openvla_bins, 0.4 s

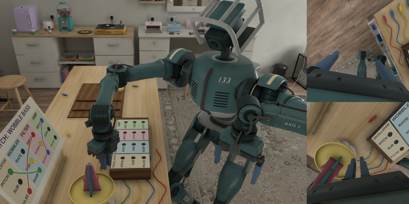R -167 220 924, -1 87 49, 53 -41 74, 13. L 245 201 784, -2 87 49, -73 -34 59, 110. Base. Camera 787, 2 -87 -49

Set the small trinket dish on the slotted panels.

119 87 181 128 141 136 49 128 128 128 128 128 128 255 128 128 128
